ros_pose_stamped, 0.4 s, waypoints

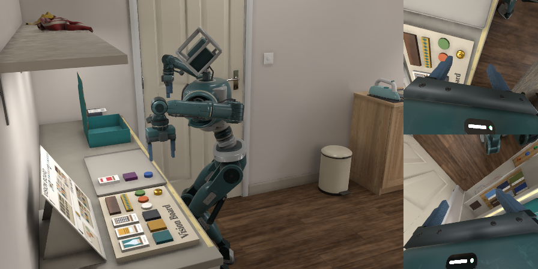R 280 -360 204, 0 0 -100, 0 100 0, 110. L 176 573 167, 0 0 -100, -90 -43 1, 80. Base. Camera -95 2038 767, 7 -94 -33, -100 -7 -2
right_pose: {position: {x: 0.2802, y: -0.3597, z: 0.2038}, orientation: {x: 0.000, y: 1.000, z: 0.000, w: 0.000}}
right_gripper: {position: 0.1100}
left_pose: {position: {x: 0.1762, y: 0.5730, z: 0.1667}, orientation: {x: 0.845, y: -0.535, z: -0.001, w: 0.003}}
left_gripper: {position: 0.0799}
base: {forward: 0.0000, left: 0.0000, turn_left: 0.000}

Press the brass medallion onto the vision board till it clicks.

finished: true
